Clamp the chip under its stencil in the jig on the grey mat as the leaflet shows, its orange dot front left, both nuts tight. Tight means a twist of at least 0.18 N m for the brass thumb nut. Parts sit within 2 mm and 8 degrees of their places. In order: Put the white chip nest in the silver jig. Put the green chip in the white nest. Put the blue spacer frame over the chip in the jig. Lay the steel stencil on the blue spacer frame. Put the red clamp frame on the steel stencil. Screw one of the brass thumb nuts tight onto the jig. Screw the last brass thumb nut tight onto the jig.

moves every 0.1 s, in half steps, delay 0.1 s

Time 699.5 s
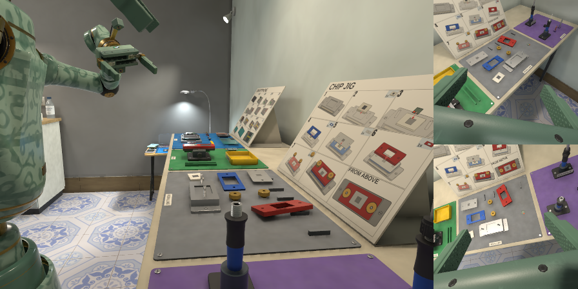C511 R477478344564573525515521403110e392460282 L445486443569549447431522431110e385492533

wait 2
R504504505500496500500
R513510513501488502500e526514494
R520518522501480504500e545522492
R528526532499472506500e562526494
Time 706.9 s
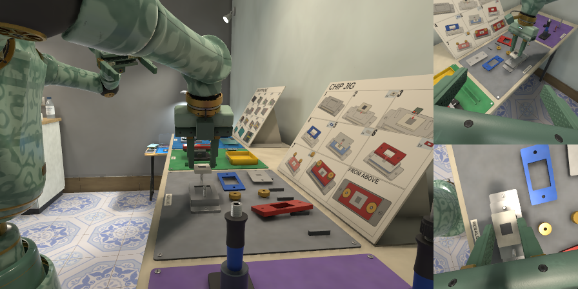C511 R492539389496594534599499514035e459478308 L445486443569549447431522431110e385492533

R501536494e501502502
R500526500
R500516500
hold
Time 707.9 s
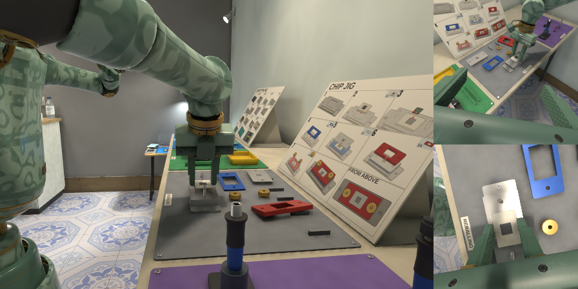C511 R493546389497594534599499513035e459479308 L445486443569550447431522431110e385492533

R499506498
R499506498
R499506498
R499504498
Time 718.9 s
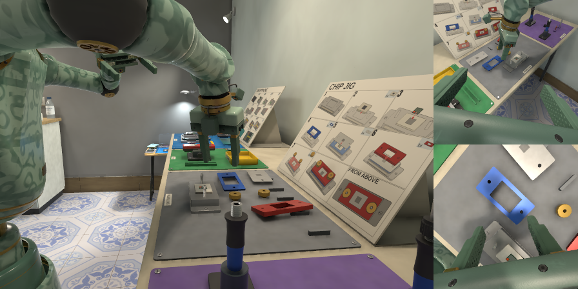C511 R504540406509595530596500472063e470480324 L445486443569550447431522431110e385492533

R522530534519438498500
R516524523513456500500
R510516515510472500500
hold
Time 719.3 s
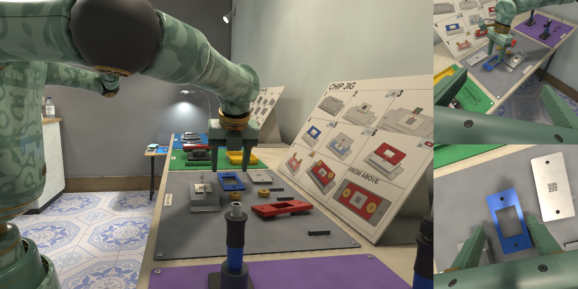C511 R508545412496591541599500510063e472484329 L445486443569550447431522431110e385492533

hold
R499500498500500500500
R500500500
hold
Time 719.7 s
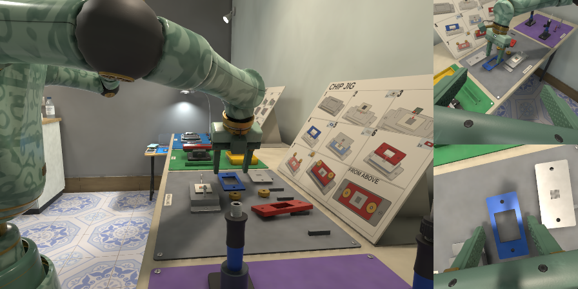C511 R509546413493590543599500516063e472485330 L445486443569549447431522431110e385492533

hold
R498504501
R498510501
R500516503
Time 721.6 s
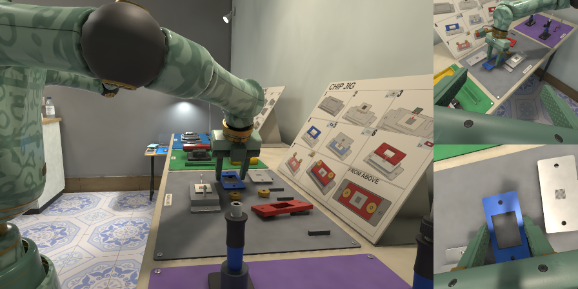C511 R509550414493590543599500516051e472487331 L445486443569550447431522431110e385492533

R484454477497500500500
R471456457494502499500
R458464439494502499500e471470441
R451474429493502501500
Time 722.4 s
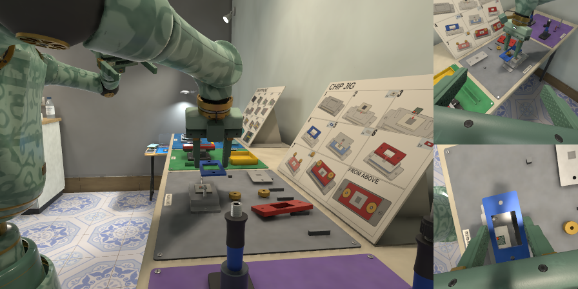C511 R495538392496593537599499513051e460479309 L445486443569549447431522431110e385492533

R487512484
R496508495
R499504498
hold
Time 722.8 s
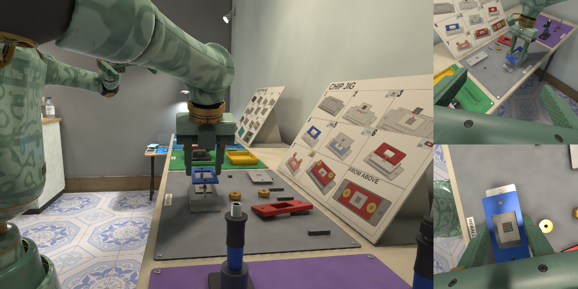C511 R493541389495593535599500513051e459479307 L445486443569550447431522431110e385492533

hold
hold
R498502501
R498506501
R498510501
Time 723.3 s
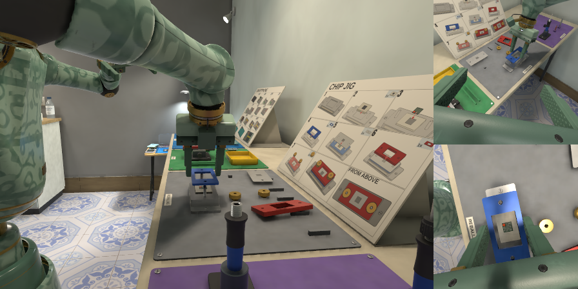C511 R493542389496593535599500513051e459479308 L445486443569550447431522431110e385492533

R499514498
R499516498
R499518498
R498518501
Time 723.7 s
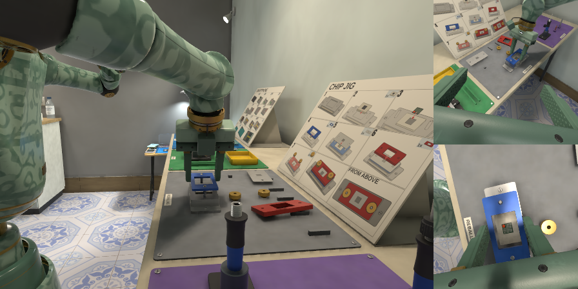C511 R493545389495593535599500513051e459480308 L445486443569550447431522431110e385492533

R498514501
R500510500
R499506498
R499502498
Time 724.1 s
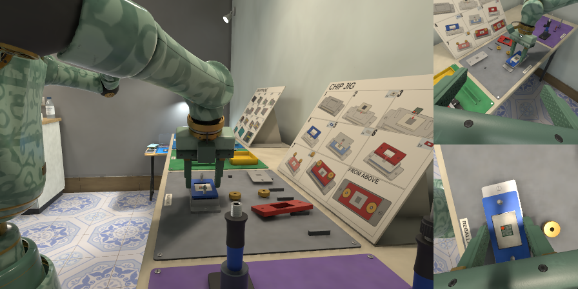C511 R493548389496593535599500513051e459481308 L445486443569550447431522431110e385492533

hold
hold
R500500500500500500510
R500500500500500500509
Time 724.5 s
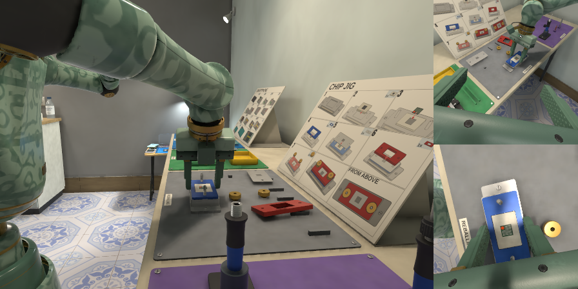C511 R493548389496593535599500513061e459481308 L445486443569549447431522431110e385492533

hold
hold
R497496500
R497488500
R503478503
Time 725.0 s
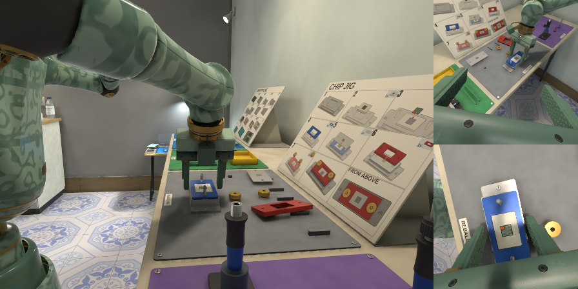C511 R493548389495593535599500513060e459481308 L445486443569550447431522431110e385492533

R510470510
R521466519500502500503
R535466534
R548474546500502500500
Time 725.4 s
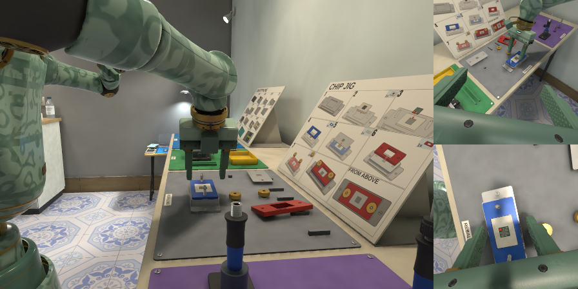C511 R495542391496593535599500513063e461480310 L445486443569550447431522431110e385492533

R559484558499504498500
R567494564499504498500
R571500569500504500500e543496586
R571508569500504497500
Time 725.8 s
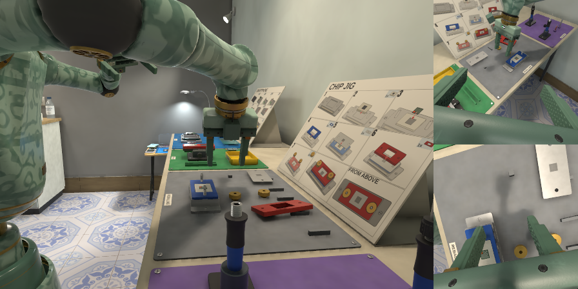C511 R507539403496594535599500511063e470479324 L445486443569550447431522431110e385492533

R569516567500504497500
R564524561499504498500
R555526553499504498500
R543524540
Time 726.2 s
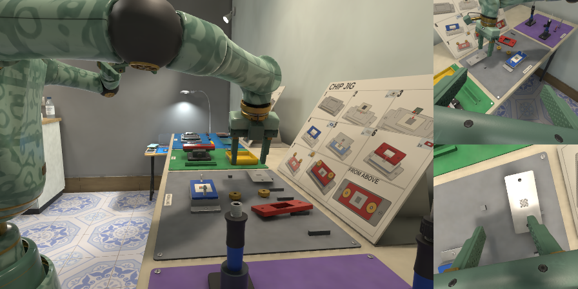C511 R522542418497594535600500508063e476481344 L445486443569550447431522431110e385492533

R530518527500502497500
R517510515
R507504505
hold
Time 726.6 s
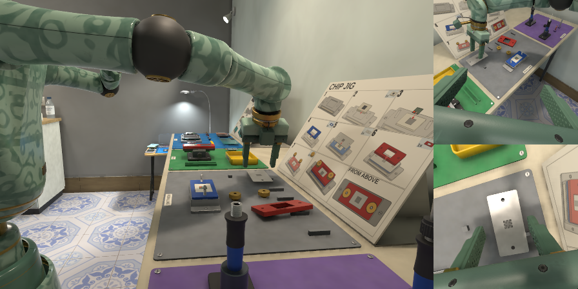C511 R528546425498594535600500507063e477484357 L445486443569550447431522431110e385492533

hold
R500506500
R498512501
R498518504
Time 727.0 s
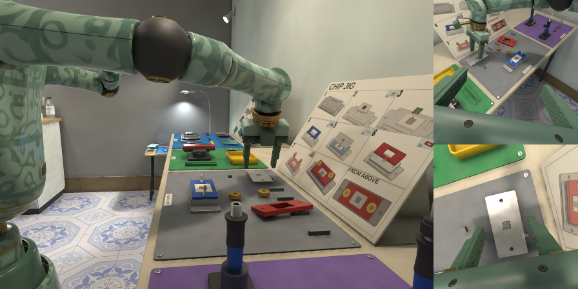C511 R529547425498594535600499507063e477484357 L445486443569549447431522431110e385492533

R498522504
R500518503
R500514503
hold
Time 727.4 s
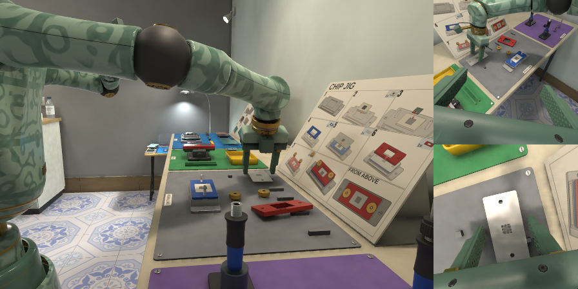C511 R529551426498594535600499507063e477487359 L445486443569550447431522431110e385492533

hold
R499498498500500500487
hold
hold
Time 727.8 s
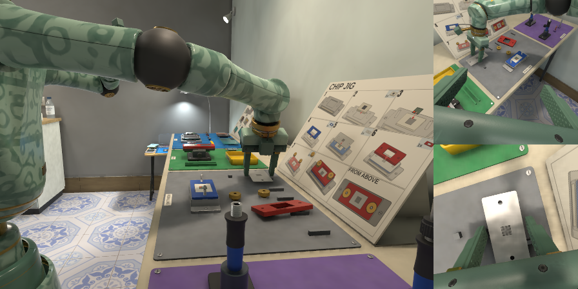C511 R528552426498594535600499507051e477487359 L445486443569549447431522431110e385492533

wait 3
R497490497
R494480492
R482468481
R467460468
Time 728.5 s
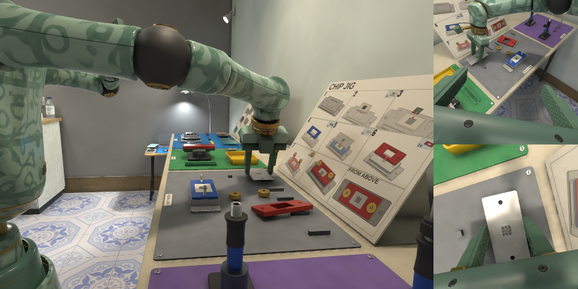C511 R528550425498594535600499507052e477486357 L445486443569550447431522431110e385492533

R452456454500498500500
R440458441500496500500
R431466433501496502500
R424476428501496502500
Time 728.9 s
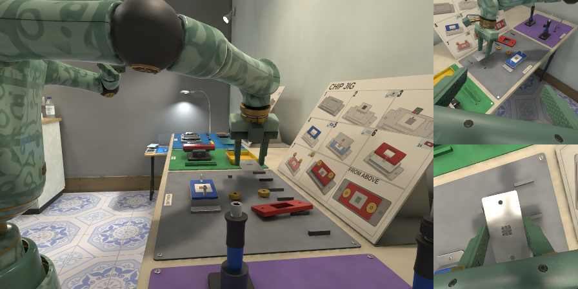C511 R517541414499594535600498508052e474479334 L445486443569549447431522431110e385492533

R423488426500494503500
R424498428498494501500
R432504434
R440506441500496503500
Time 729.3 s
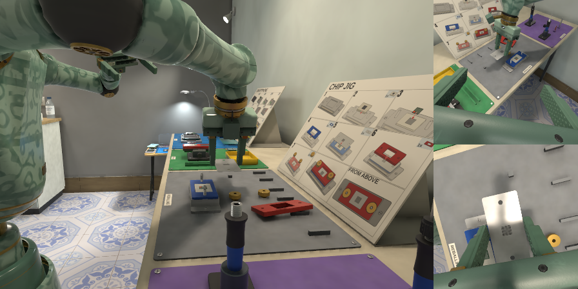C511 R503539400498594535599498511052e467478319 L445486443569549447431522431110e385492533

R454510455
R466514471
R482512484
R492508493
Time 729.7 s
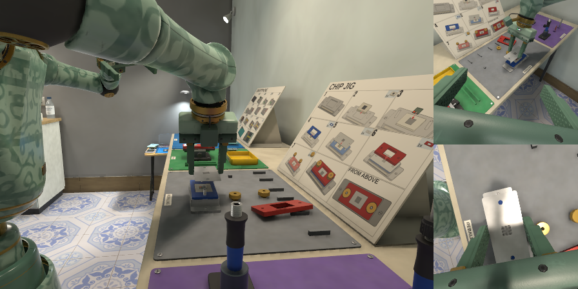C511 R493541390497594534599499513052e460479308 L445486443569549447431522431110e385492533

R499504498500498500500
hold
hold
hold
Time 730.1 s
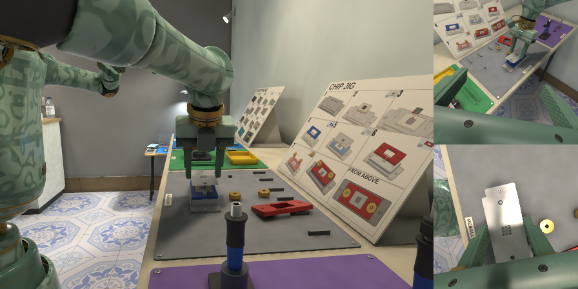C511 R493542389496594534599499513052e459480308 L445486443569550447431522431110e385492533

R497502500
R498504501
R500506500
R500510500
R499514498
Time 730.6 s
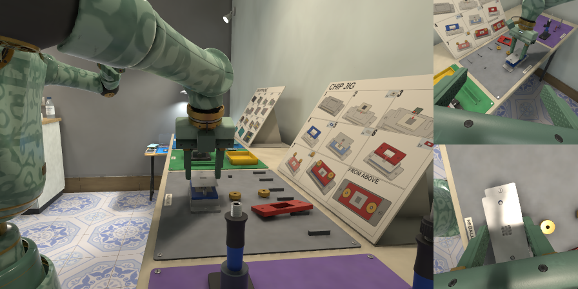C511 R493543389496594534599499513052e459480308 L445486443569550447431522431110e385492533

R499514498
R500512500
R498510501
R497508500
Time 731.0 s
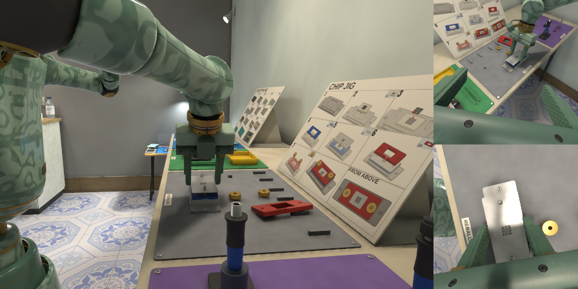C511 R493546389496594534599499513052e460481308 L445486443569550447431522431110e385492533

R499506498
hold
hold
hold
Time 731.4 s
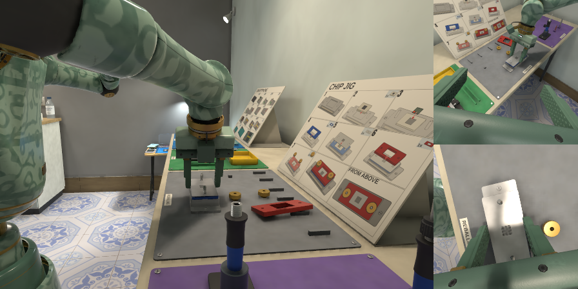C511 R492547389496594534599499513052e459481308 L445486443569549447431522431110e385492533

R500500500500500500508
hold
hold
hold
R498494501
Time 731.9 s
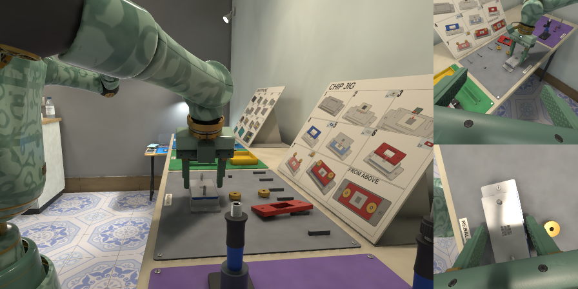C511 R493548389496594534599499513060e460481308 L445486443569550447431522431110e385492533

R498488501
R505482496499506498500
R515478490500518497500
R533478484501536494503
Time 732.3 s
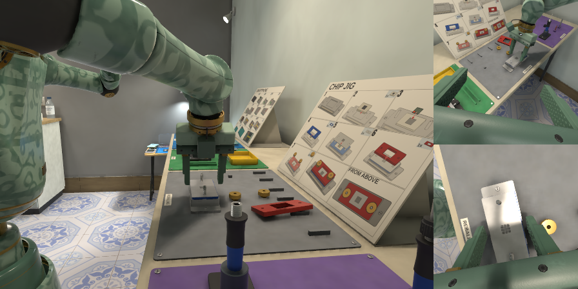C511 R494545389498594534600499510060e459481308 L445486443569549447431522431110e385492533

R554484477501554492500
R570490469500572490500e495492494
R581496463498584488500
R588500460496590488500
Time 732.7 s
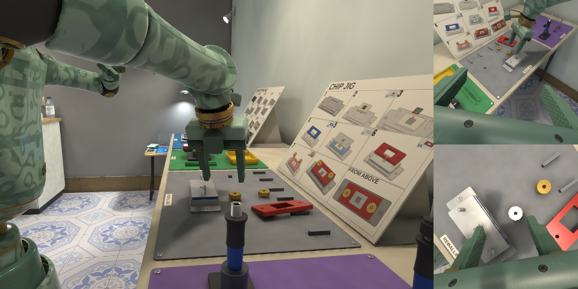C511 R506542383518593531594493466063e458479306 L445486443569550447431522431110e385492533

R588504460494590489500
R581508463494584489500
R570512469492572491500
R552514476492554493500
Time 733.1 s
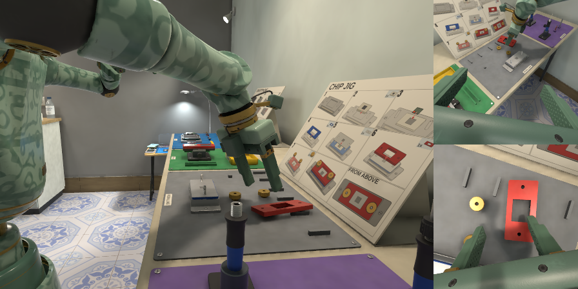C511 R527544375539592506549485414063e463481313 L445486443569550447431522431110e385492533

R532512485495534497500
R514508492497516497500
R503502497499506498500
hold
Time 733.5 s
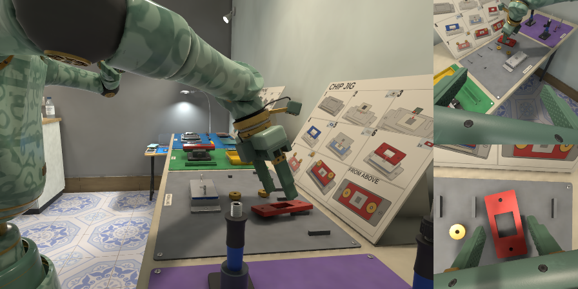C511 R531546372541591497533482407063e466482317 L445486443569550447431522431110e385492533

hold
hold
R500506500
R502512499
R503518497499498498500
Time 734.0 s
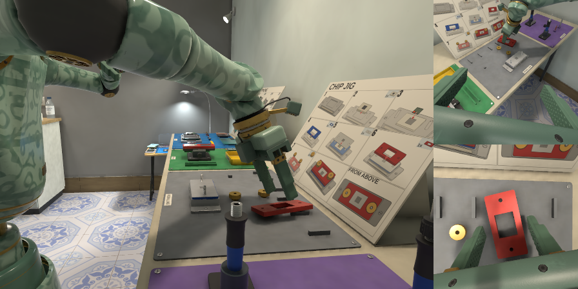C511 R531547373541591497533482407063e466482317 L445486443569549447431522431110e385492533

R506522498
R504520499
R503514500
hold
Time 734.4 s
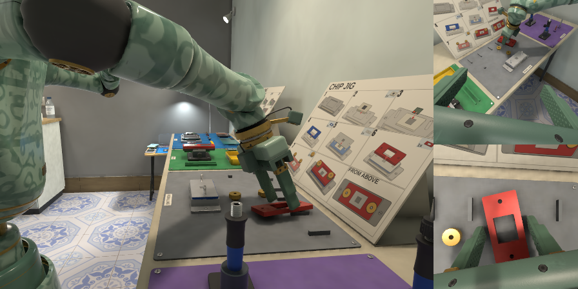C511 R532551372541591497534482408063e467484318 L445486443569550447431522431110e385492533

hold
hold
R499500498500500500485
hold
hold
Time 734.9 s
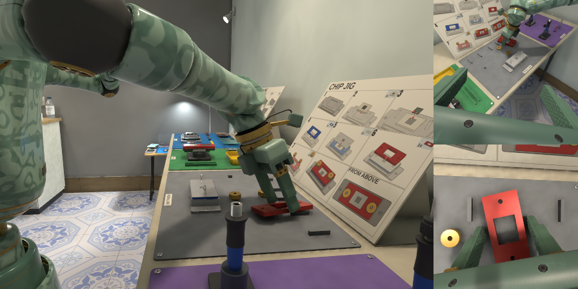C511 R532552372541591497534482408063e466484318 L445486443569549447431522431110e385492533

hold
hold
R500500500500500500495
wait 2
R500492500
R497482500
R490468503500492500500
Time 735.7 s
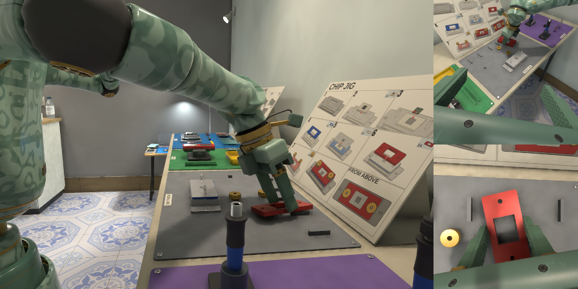C511 R533551372541591497534482408051e466483318 L445486443569550447431522431110e385492533

R479460509501480502500
R461452516505462503500
R445452521507446505500e468478457
R430458528508430507500e465480456
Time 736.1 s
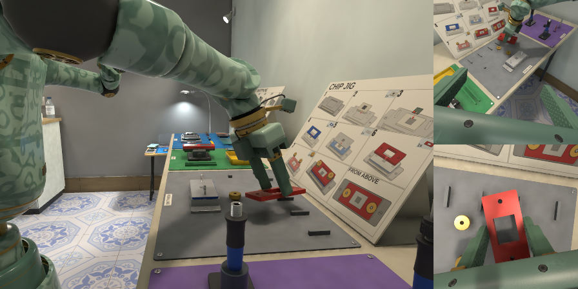C511 R526542375539592507553484416051e462480311 L445486443569549447431521431110e385492533

R419468534509420508500
R415482538509414511500
R413492539507412512500
R418502535504418512500
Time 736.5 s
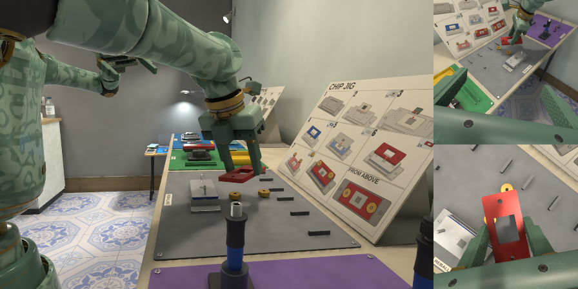C511 R509536382522592531591492460051e456478305 L445486443569550447431522431110e385492533

R429510529503428510500
R445516524502444509500
R461516516501462507500
R478514508499480506500
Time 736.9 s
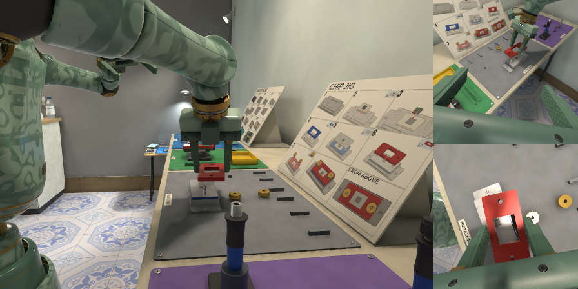C511 R496539387501593538600497504051e457479305 L445486443569550447431522431110e385492533

R491510502
R497504500500498500500
hold
hold
